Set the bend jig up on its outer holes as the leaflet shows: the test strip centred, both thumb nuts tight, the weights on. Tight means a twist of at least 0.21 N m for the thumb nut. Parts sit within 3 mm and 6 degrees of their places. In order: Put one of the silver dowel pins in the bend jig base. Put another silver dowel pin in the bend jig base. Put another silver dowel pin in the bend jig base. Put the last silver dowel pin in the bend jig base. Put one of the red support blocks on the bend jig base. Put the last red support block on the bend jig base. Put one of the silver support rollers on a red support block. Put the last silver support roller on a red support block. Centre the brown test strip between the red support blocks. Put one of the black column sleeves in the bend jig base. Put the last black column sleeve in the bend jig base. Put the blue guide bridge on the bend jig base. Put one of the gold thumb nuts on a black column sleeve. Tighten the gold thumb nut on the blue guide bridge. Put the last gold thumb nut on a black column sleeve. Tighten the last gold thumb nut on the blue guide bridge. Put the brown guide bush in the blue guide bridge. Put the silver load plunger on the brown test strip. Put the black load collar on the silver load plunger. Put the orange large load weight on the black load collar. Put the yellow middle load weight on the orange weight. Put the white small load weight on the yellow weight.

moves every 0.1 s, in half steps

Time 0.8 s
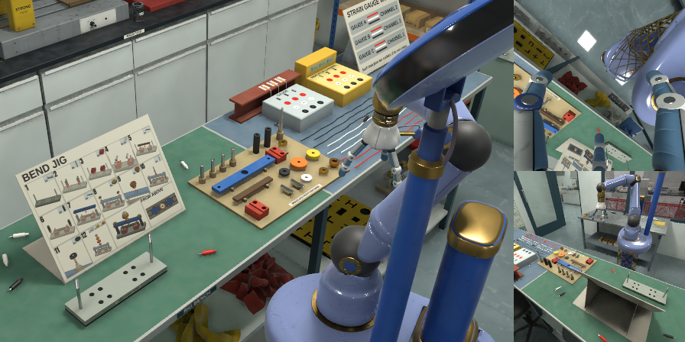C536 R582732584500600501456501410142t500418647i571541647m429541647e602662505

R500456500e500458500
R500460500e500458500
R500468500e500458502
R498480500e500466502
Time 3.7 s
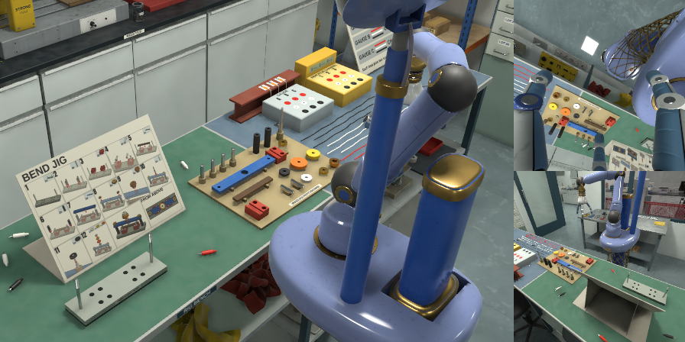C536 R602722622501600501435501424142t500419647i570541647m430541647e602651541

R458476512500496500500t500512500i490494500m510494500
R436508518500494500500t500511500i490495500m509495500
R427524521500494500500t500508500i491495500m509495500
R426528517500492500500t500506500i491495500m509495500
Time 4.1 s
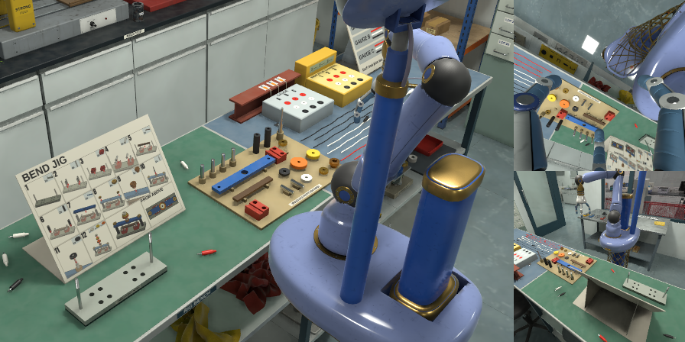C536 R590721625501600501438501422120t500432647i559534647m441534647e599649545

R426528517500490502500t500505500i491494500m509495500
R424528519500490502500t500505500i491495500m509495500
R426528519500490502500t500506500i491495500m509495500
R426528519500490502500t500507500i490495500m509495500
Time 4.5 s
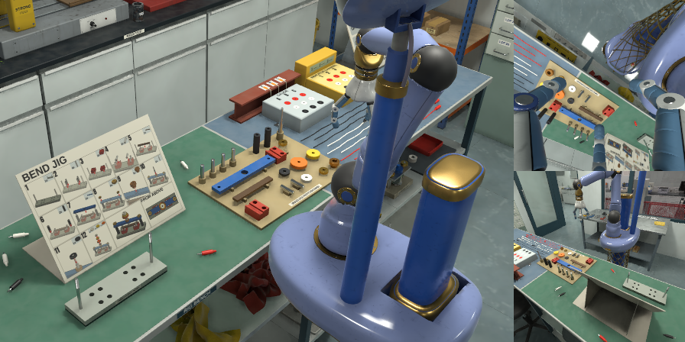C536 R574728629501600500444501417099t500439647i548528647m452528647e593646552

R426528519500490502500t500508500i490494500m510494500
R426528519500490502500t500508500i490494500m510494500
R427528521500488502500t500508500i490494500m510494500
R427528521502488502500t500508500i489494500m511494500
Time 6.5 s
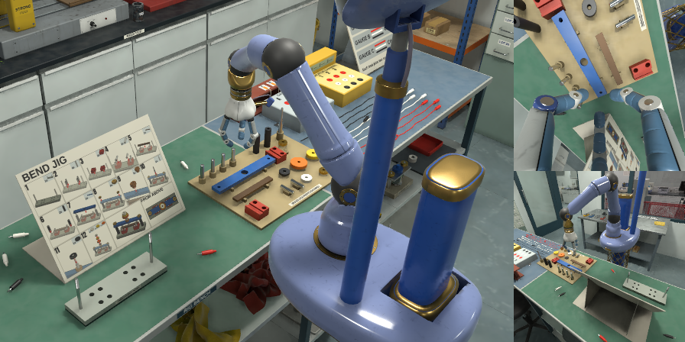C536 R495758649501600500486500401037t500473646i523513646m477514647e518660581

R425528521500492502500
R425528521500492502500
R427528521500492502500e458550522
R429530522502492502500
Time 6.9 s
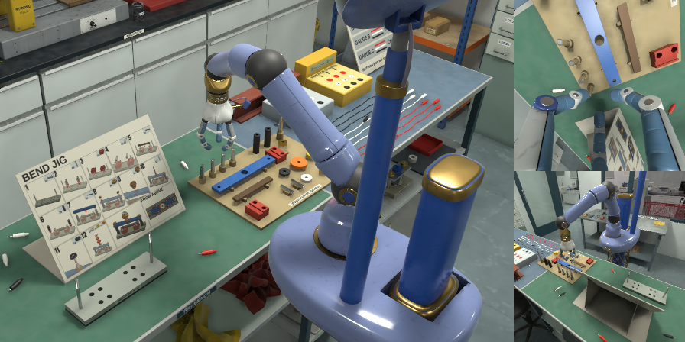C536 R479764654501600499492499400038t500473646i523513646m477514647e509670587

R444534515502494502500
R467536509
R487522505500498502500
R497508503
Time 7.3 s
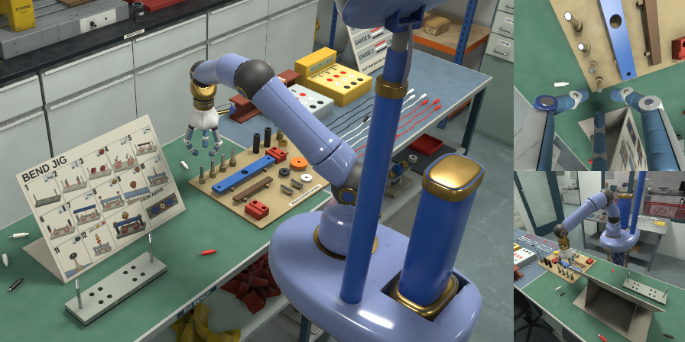C536 R469772656501600500496500400038t500473646i523513646m477514647e504677590

hold
hold
R500498500
hold
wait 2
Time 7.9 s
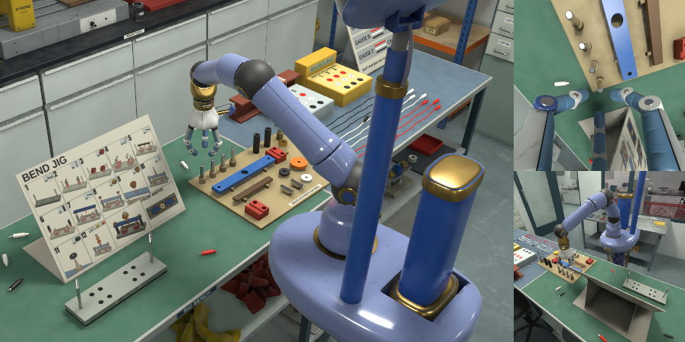C536 R469772656500600500496500400038t500473646i523513646m477514647e504677590

R498520498t500505500i496498500m504497500
R497540497
R497552495t500505500i496498500m505497500
R497552495t500505500i496498500m505497500
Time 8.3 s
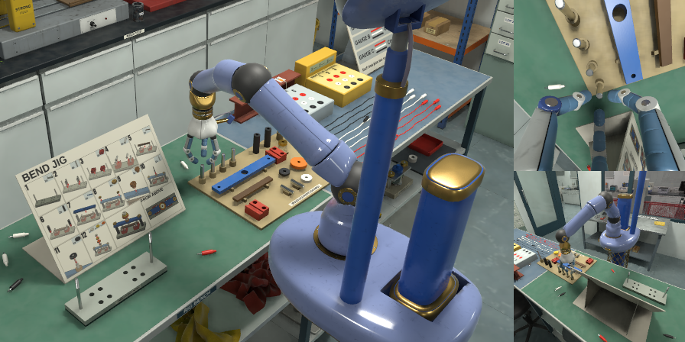C536 R468781656500600500496500400028t500478646i519511646m481511647e503680591

R497546497t500505500i496498500m505497500
R500538500t500505500i496497500m505497500e488518501
R500520500t500505500i496497500m505497500
R500506500t500505500i496497500m505497500
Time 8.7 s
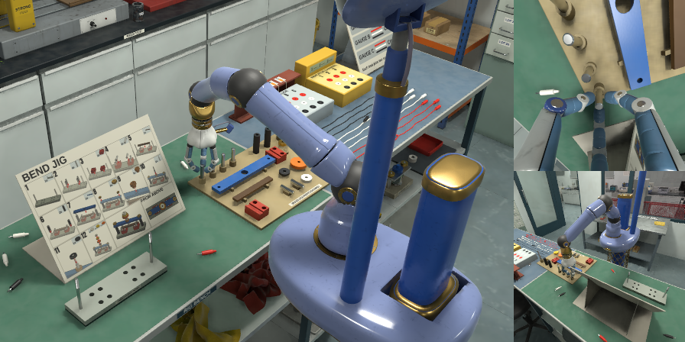C536 R468787655500600500496500400016t500485647i515508647m487508647e500684592

Rt500505500i496498500m505497500
Rt500505500i496498500m505497499
Rt500505500i496498500m505497499
Rt500501499i499499499m503499498
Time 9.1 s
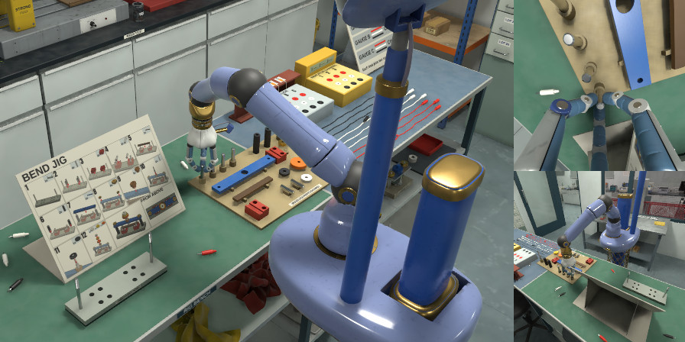C536 R468787655500600500496500400009t500488647i512507647m490506647e500684592

Rt500504497i493496496m508496496
Rt500508495i488493493m512493493
Rt500511494i486492491m514491491
Ri486493492
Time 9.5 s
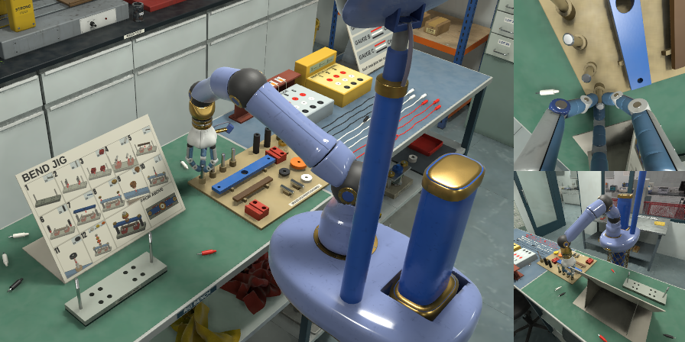C536 R468787655500600500496500400007t500489646i511506646m491505646e500684592

R502496500i487493492
R502474500m513493492
R499450494
R494444462500498500500
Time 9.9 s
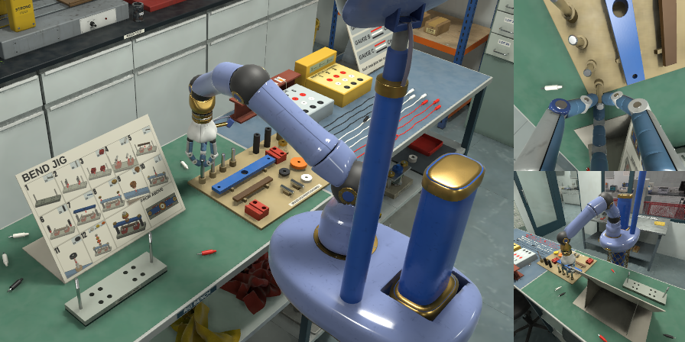C536 R468780654500600500496500400007t500489646i511506646m491505646e502681591

R490450428500496500500
R484466401500492500500e510450426
R481480387500490500500e509458422
R476488382500490498500e510466426
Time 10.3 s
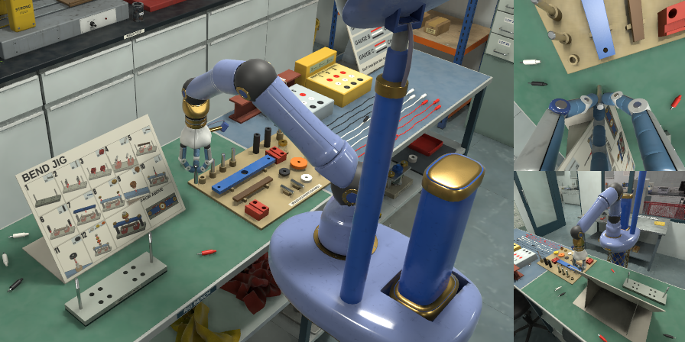C536 R464774633499600501502501400007t500489646i511506646m491505646e504670576

R470488384500488498500e511472432
R462488388498488498500e508478437
R459488388498486498500e507484439
R457488389498486500500e508490443
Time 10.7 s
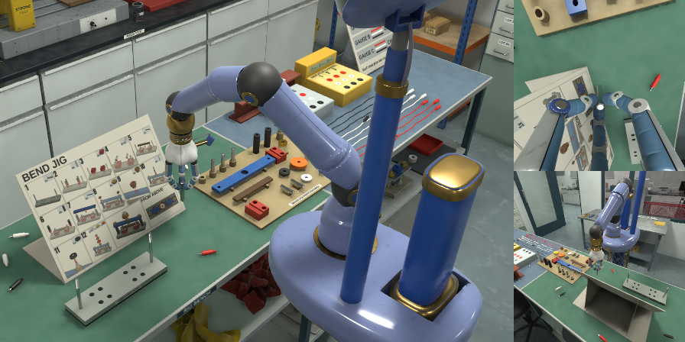C536 R456772608500600501512501401007t500489646i511506646m491505646e506665562

R453486390500486500500e506494445
R451486392500486500500e503498450
R449488393498486500500e500502453
R449488393498486500500e496508456
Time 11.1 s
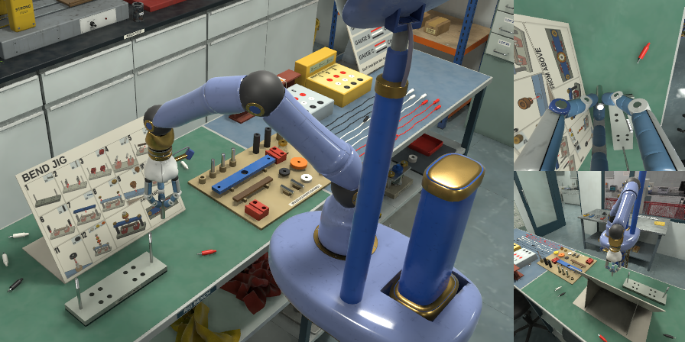C536 R447769587500600501520501402007t500489646i511506646m491505646e507665550

R449488393500488500500e494512456
R447492393500488500500e490518457
R448502397498490500500e485526460
R458530415498492500500
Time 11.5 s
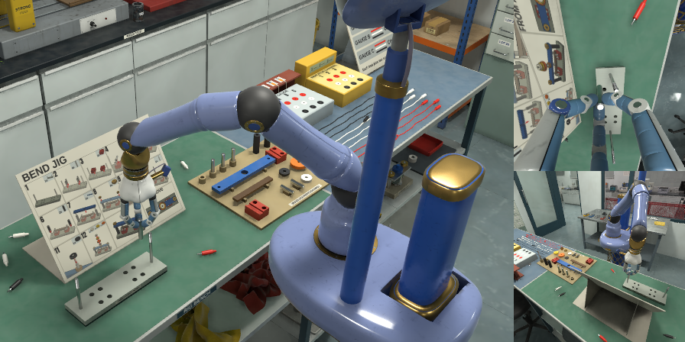C536 R435769562500600501529501404007t500489646i511506646m491505646e505669541

R469556437500492500500
R484562465
R493552487498496502500
R500528500
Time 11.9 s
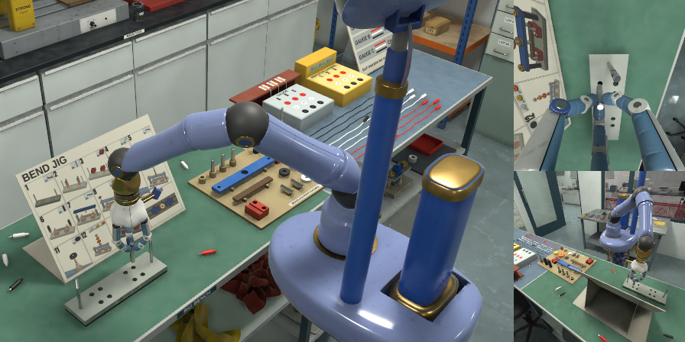C536 R431781555500600501533500406007t500489646i511506646m491505646e500676538

hold
hold
hold
hold
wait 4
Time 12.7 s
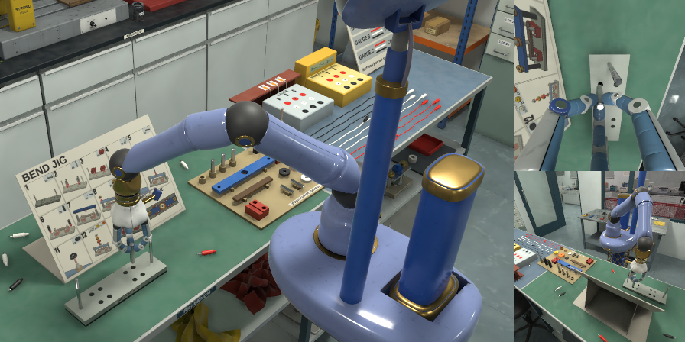C536 R431781556500600500533500406007t500489646i511506646m491505646e500676538

R500510500497500497500
R500518498495500495500
R500518500
R500510502
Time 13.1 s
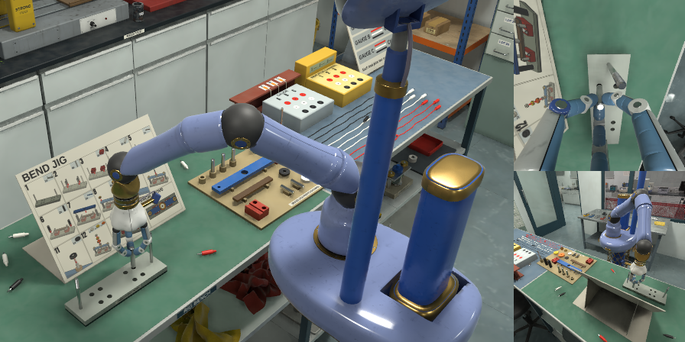C536 R431784555502600498533497406007t500489646i511506646m491505646e498678539

R502508500
R500512500
R500518500
R500520500e494512491
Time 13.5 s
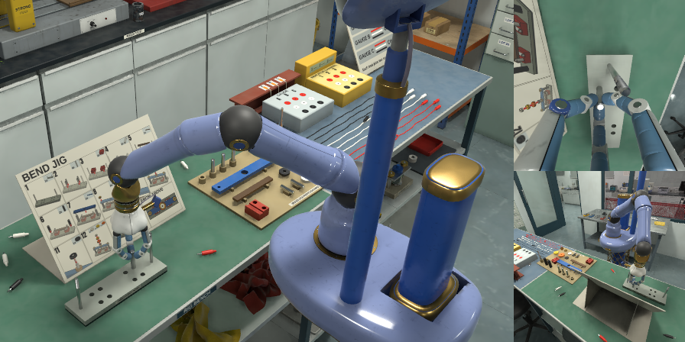C536 R431787555502600498533497406007t500489646i511506646m491505646e497680539

R502514500e496510491
Re500502498
hold
hold
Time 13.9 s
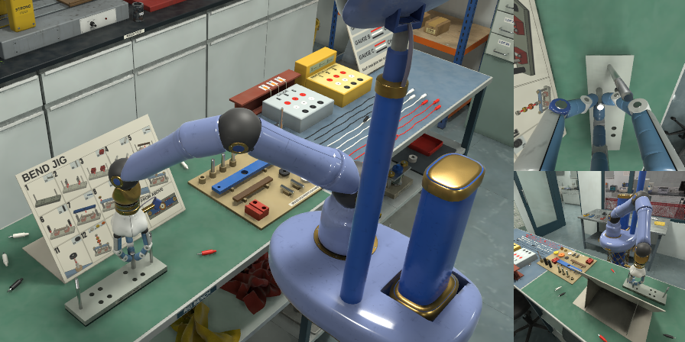C536 R431788555502600498533497406006t500489646i511506646m491505646e496681538

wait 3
Rt500505498i493496497m507497497
Rt500499500i499500500m501500500
Ri501500500m499500500
Rt500498500i501501500m499501500
Ri502501499m498501499
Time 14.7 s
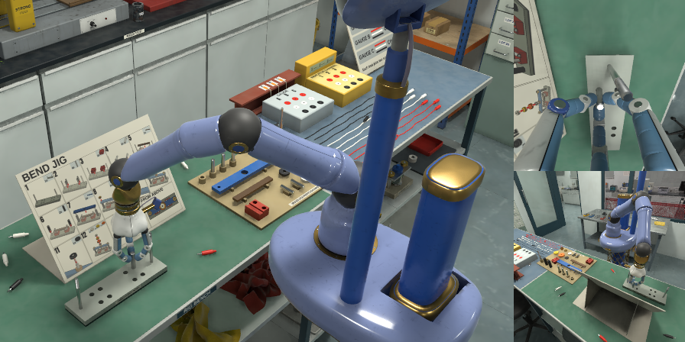C536 R432788555502600498533497406010t500487646i513507646m489505647e496681538

Rt500498500i502501500m498502500
Rt500491500i508505500m491506500
Ri507504500
Ri505503500
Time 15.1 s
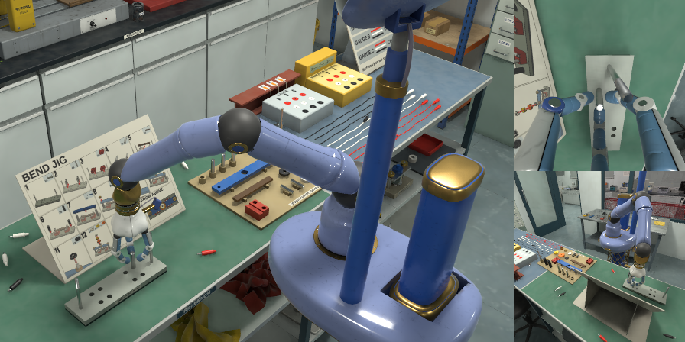C536 R432788555502600498533497406020t500482646i517509646m485509647e496681538

Rt500497500
hold
hold
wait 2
R500484500
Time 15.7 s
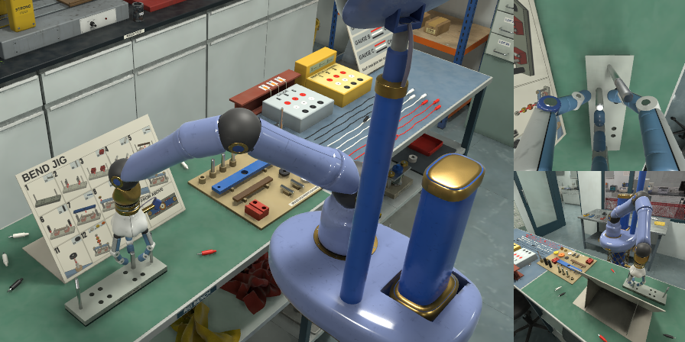C536 R432788555502600498533497406030t500477646i520511646m480512647e496681538

R500456500
R504426509500508500500
R513402522500520500500
R527406549500532500500e539450510
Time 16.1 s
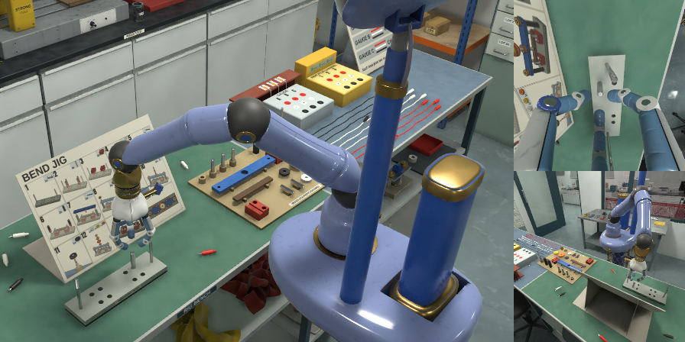C536 R433774557501600498527498404030t500477646i520511646m480512647e502673540

R547434580502540498500
R557468600502546498500
R564496611502552498500
R565510615502558498500e505488532
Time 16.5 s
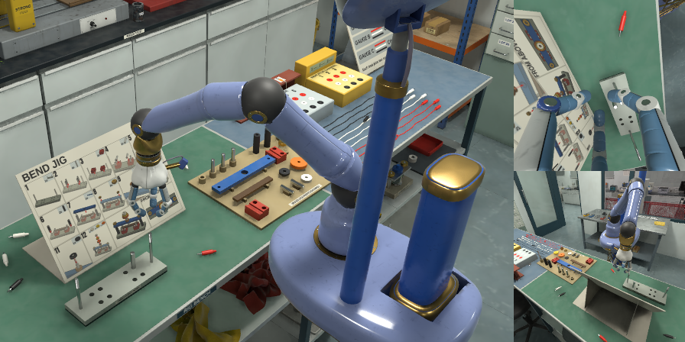C536 R444765577501600498494498400030t500477646i520511646m480512647e508665545

R563514615502560500500e496498530
R559516616502562500500e491504535
R555514617502564500500e484510540
R551514620502564500500e480516546
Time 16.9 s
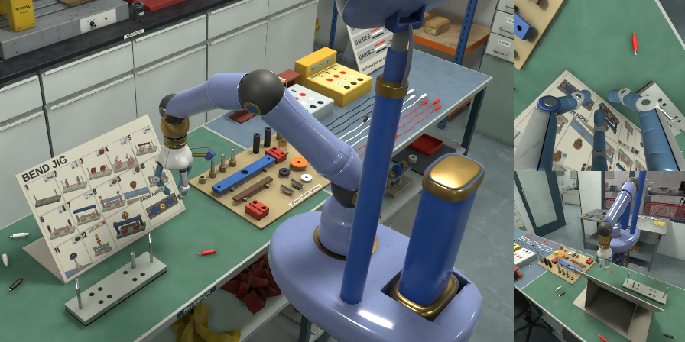C536 R457769602501600498449499414030t500477646i520511646m480512647e506665553

R548514620504562499500e476522550
R544514621504562499500e476530557
R540512622502560500500e475536563
R538512623502556502500e477540569
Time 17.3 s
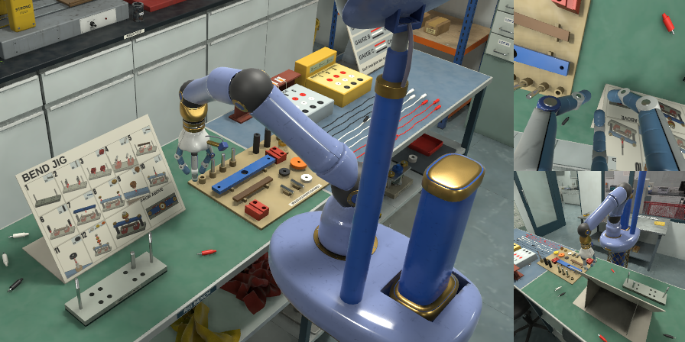C536 R465771625501600499419500441030t500477646i520511646m480512647e501671566

R536512623502552502500e480542574
R535512621502546502500e485546579
R533512618502538502500
R527518594502528502500
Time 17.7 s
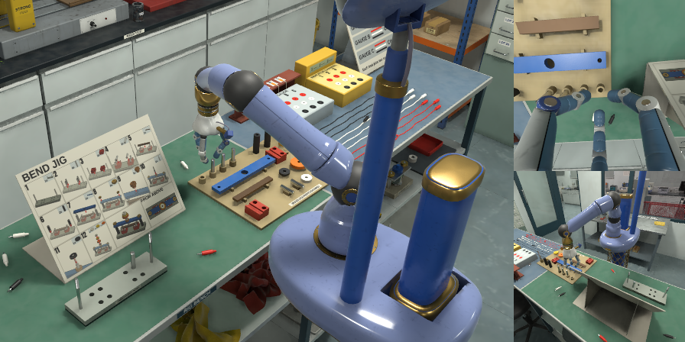C536 R474774655501600499402501478030t500477646i520511646m480512647e498681583

R518528562502518502500
R507526529502508502500
R502512510502502500500
hold
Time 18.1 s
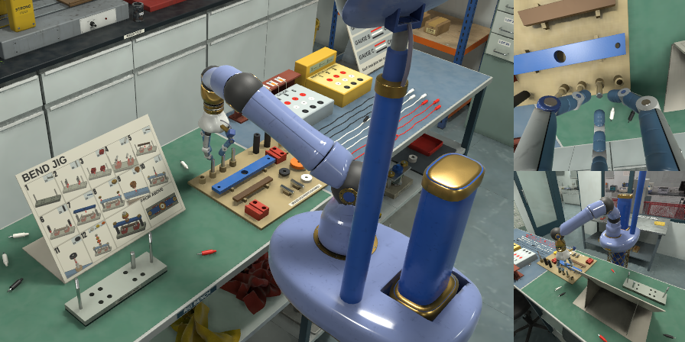C536 R476779663500600500401500486030t500477646i520511646m480512647e498687590

hold
hold
hold
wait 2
R496518501500500502500t500504501i497498501m505497500
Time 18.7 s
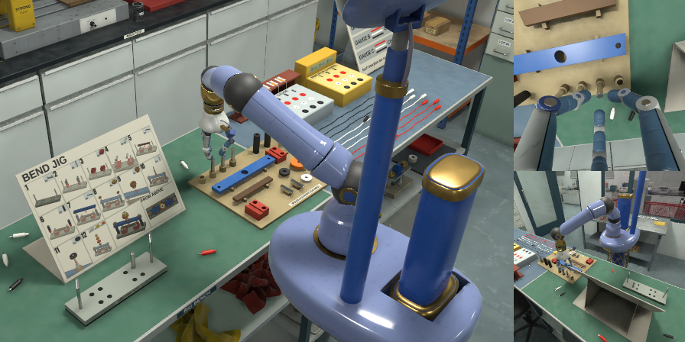C536 R476779663500600500401500486030t500477646i520511646m480512647e498686590

R495538503
R497542503t500505500i496498500
R498534500t500506500i495498500m505497500
R502520500t500506500i495497500m505497500e494514499
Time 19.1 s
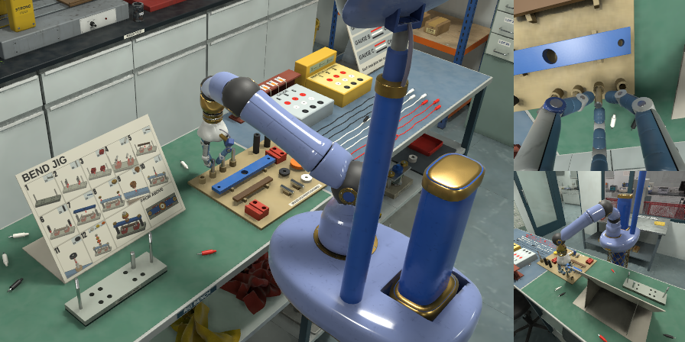C536 R475788664500600500401500486018t500484647i515509647m486508647e497690592

Rt500505500i495498500m505497500
Rt500506500i495497500m505497500
Rt500506500i495497500m505497500
Rt500501499i499499499m502499499
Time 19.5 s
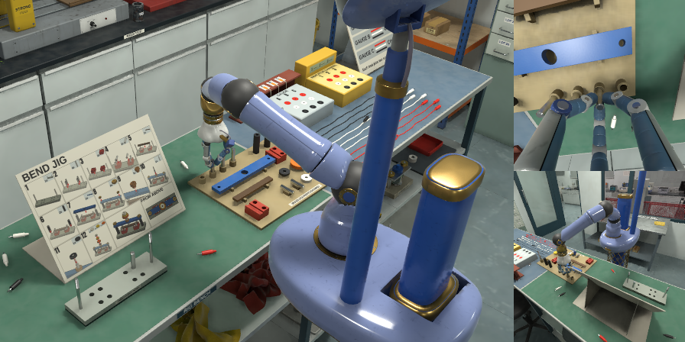C536 R476788664500600500401500486009t500488648i512507648m489506648e496691592

Rt500505497i494496496m507496496
Rt500509494i488493492m512493492
Rt500512494i485492491m514491491
R500494500m514492491
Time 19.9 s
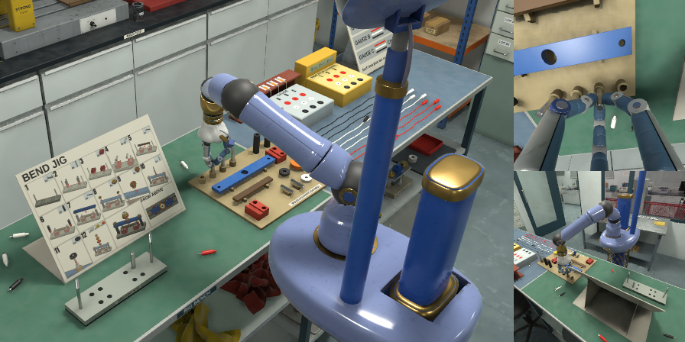C536 R476788664500600500401500486007t500489646i511506646m491505647e496691592

R500472498
R498448492
R488436466500492500500
R479438435500482500500
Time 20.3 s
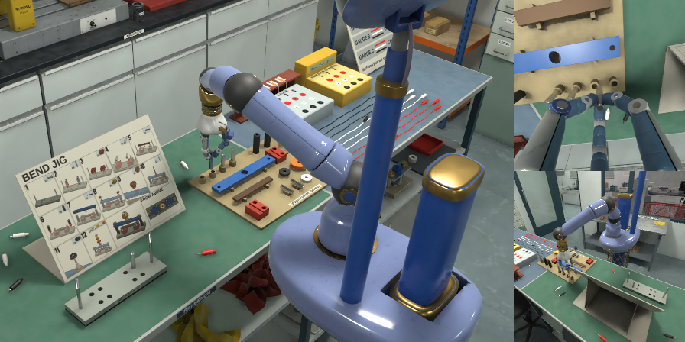C536 R474777659499600501402500482007t500489646i511506646m491506646e498685588

R471448408500474500500e505446423
R466460393498470498500e506452417
R462466388498466498500e513454419
R464466387500462498500e520456424
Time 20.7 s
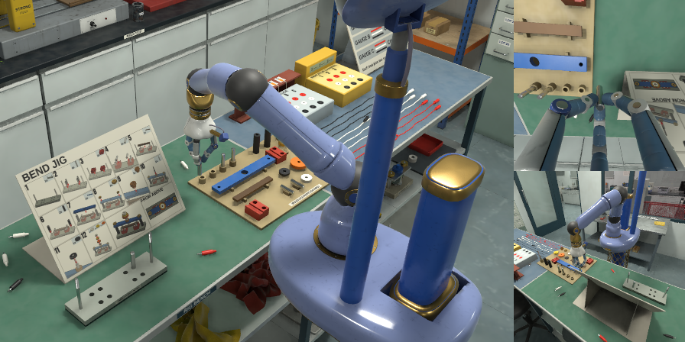C536 R466768636499600501408500460007t500489646i511506646m491506646e500674571

R464464387500460498500e527458428
R462466388498456498500e528462434
R462466388498454498500e530466440
R462466388498454498500e533470445
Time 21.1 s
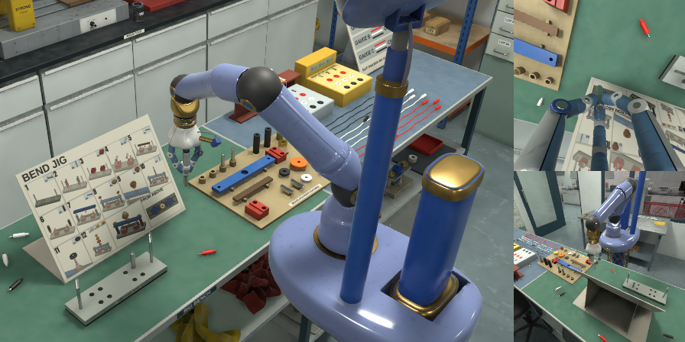C536 R460762615500600501423500436007t500489646i511506646m491506646e506665556

R465466389500452500500e534474451
R465466389500452500500e533478456
R462466388498452498500e528482461
R463468389498452498500e523488464
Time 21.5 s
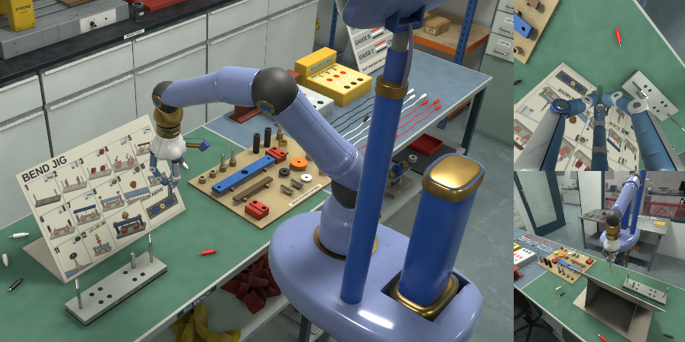C536 R452754591499600501451500413007t500489646i511506646m491506646e513660546

R462476388500454498500
R462486388500456500500
R464508387498456500500
R466532395498458500500e488518466
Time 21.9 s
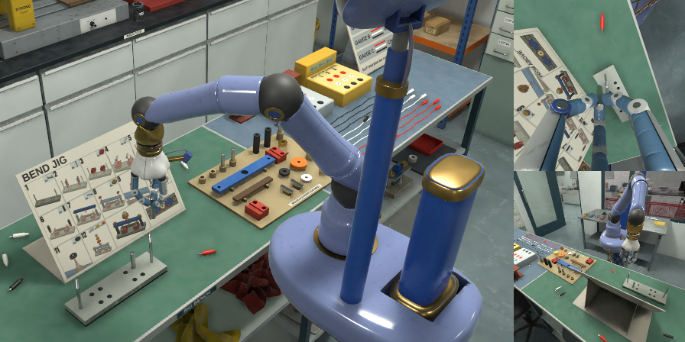C536 R443753564500600500487500401007t500489646i511506646m491506646e516660539

R470562410500462500500e476532464
R476588430500466500500e467538471
R486600456498470500500e463540482
R493598477498476500500
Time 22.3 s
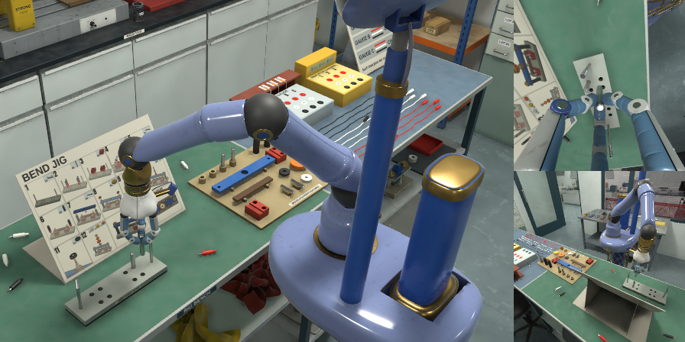C536 R439772550500600500511500401007t500489646i511506646m491506646e509668533

R496580493500484502500
R498558498500492502500
R500530502
hold
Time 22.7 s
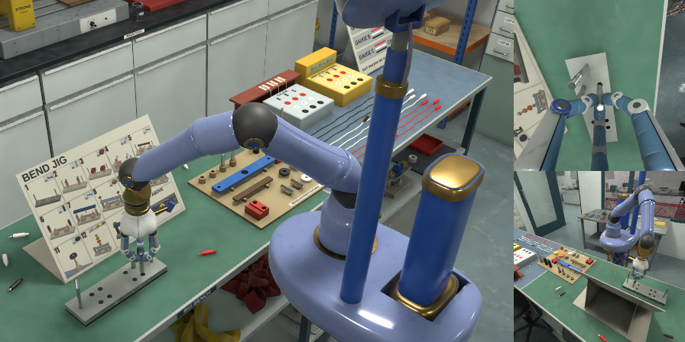C536 R438782549500600500517500401007t500489646i511506646m491506646e504673532

R502500502
hold
hold
hold
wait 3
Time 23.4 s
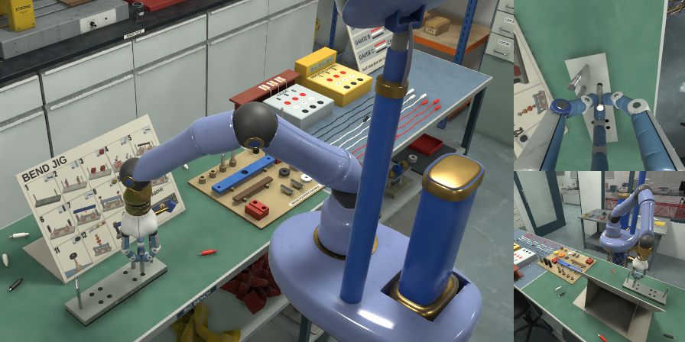C536 R438782549500600500516500401007t500489646i511506646m491506646e504673532

R498502502496500499500
R499506504494500499500
R500510502
R502510500
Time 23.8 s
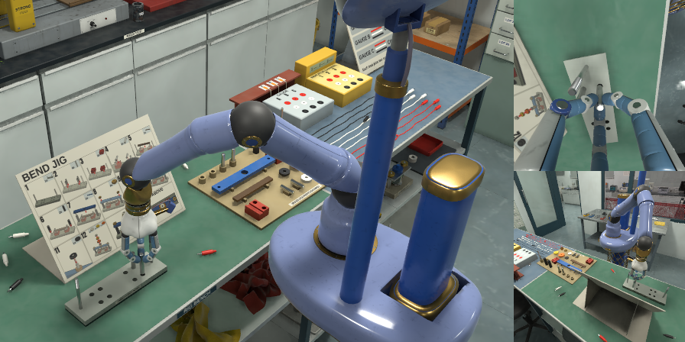C536 R438784550500600497516497401007t500489646i511506646m491506646e503674534

R500510500
R500512502
R500516500
R502520500
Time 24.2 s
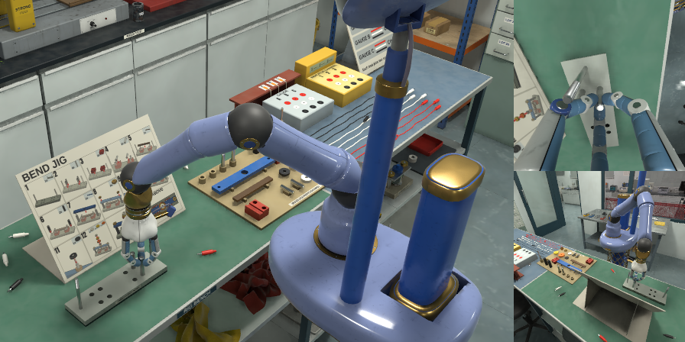C536 R438787550500600497516497401007t500489646i511506646m491506646e502675534

R500514500
R500504500
hold
hold
hold
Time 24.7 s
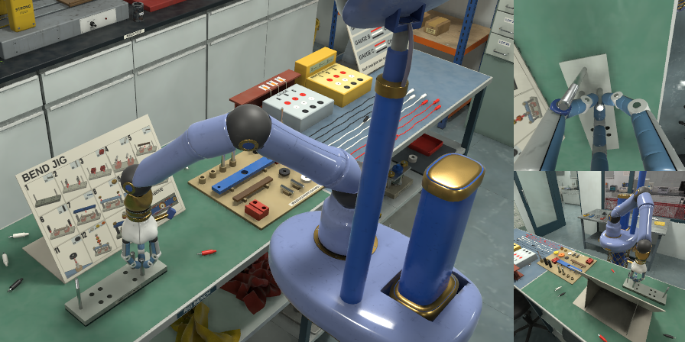C536 R438788550500600497516497401009t500488647i511507647m490506647e501676534

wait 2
Rt500505497i493496496m507496496
Rt500500501i499500500m501500500
Rt500499500i501500500m499500500
Rt500498500i501501500m499501500
Rt500498499i502501499m498501499
Rt500497500i502501500m498501500
Rt500492500i508504500m492504500
Rt500491500m492505500
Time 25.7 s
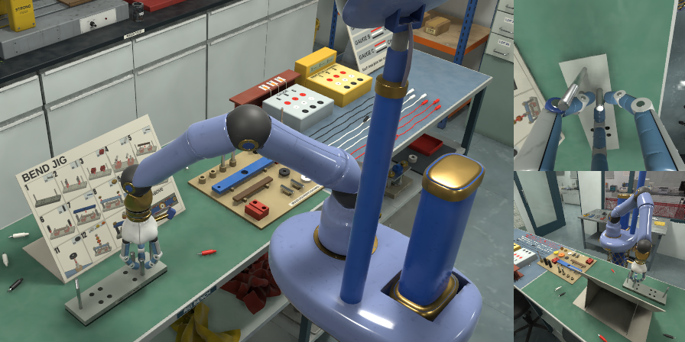C536 R438788550500600497516497401020t500482647i516509646m485508647e501676534

Ri505503500m493504500
hold
hold
hold
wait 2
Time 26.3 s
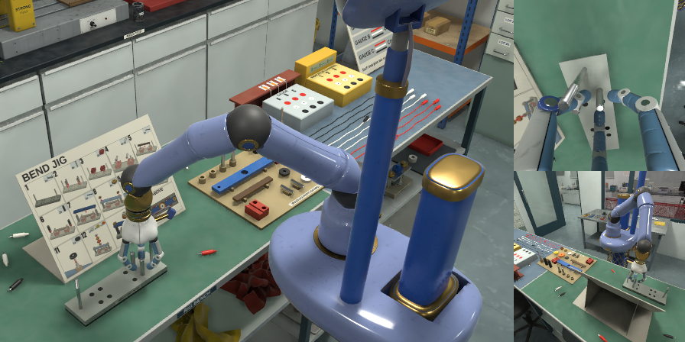C536 R438788550500600497516497401030t500477647i519511647m480512647e501676534

R500486500
R500460500e515484495
R503432505500504500500
R507408513500512498500
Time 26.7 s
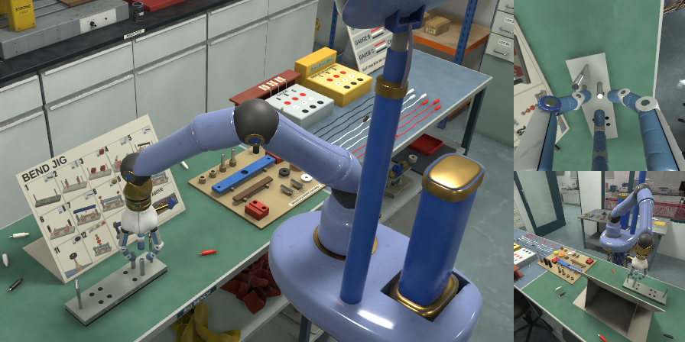C536 R439778550500600498514498401030t500477647i519511647m480512647e504672534

R514402534500520498500
R522410561500528498500
R531436585500532498500e526468525
R538470604502536498500
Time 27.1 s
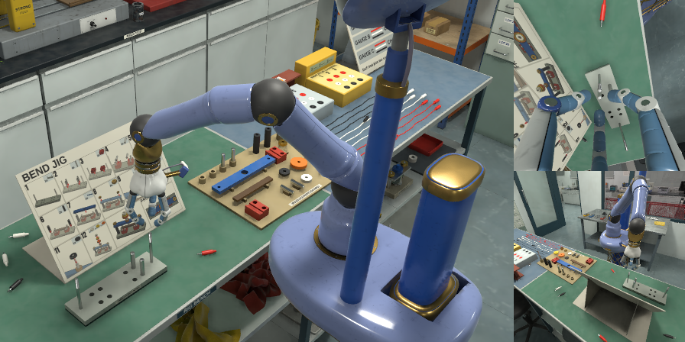C536 R444761565500600497493497400030t500477647i519511647m480512647e512663539

R540496612502540498500
R542510614502542498500
R542514614502544500500e489504533
R541516612502546500500e483510533
